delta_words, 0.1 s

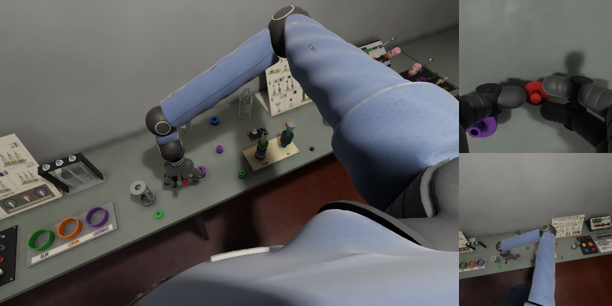R -187 842 402, 1 100 0, -99 1 -12, 15, tips 0 -21 159, 15 16 160, -15 16 161. Base. Head -21 57. Camera 890, 0 84 54, 100 0 0

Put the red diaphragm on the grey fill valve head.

R right 17 up 10 away 8 close 15t500503498i500497499m500498499 E501500
